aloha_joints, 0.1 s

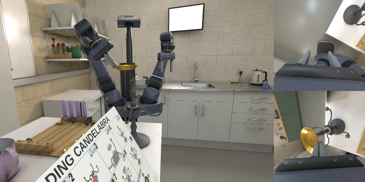R joints 3 24 8 56 13 87 21, 553 -180 1297, 20 60 -78, -24 -74 -63, 2. L joints -20 -11 8 103 -19 91 27, 304 197 1244, 12 0 -99, 0 -100 0, 60. Torso joints 573. Base. Camera 1343 -249 1330, -96 22 -20, 22 97 -1
[-0.347, -0.192, 0.133, 1.801, -0.338, 1.585, 0.463, 0.55, 0.053, 0.424, 0.146, 0.971, 0.225, 1.517, 0.367, 0.01, 0.573, 0.000, 0.000, 0.000]

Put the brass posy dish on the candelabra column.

[-0.348, -0.193, 0.133, 1.801, -0.337, 1.586, 0.463, 0.55, -0.002, 0.500, 0.164, 0.825, 0.216, 1.596, 0.400, 0.00, 0.573, 0.000, 0.000, 0.000]
